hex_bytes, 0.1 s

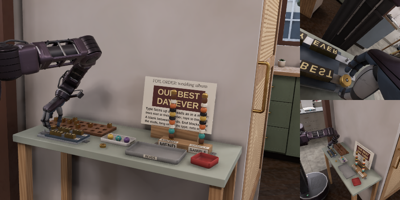R -382 428 1388, 0 100 0, -70 0 -72, 32, tips 11 15 104, 20 59 105, 5 60 105, -8 34 54, -18 33 49. Base. Camera 462, 1 21 98, 100 -5 0

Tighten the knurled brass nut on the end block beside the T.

7FC7FC7DC80280061AA718008008008008008008008008008008008007F980080D800800800
